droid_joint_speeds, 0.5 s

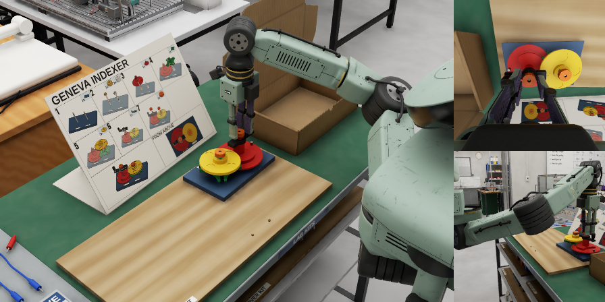R joints 61 107 -70 91 108 -109 -147, 714 -110 125, 0 0 -100, -6 100 0, 29. Torso joints 552. Base. Camera -90 769 926, 56 -58 -59, -72 -69 0

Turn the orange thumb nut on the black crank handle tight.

[0.00, -0.01, 0.01, 0.00, -0.01, -0.01, -0.06, 0.86, 0.000, 0.000, 0.000, 0.000]
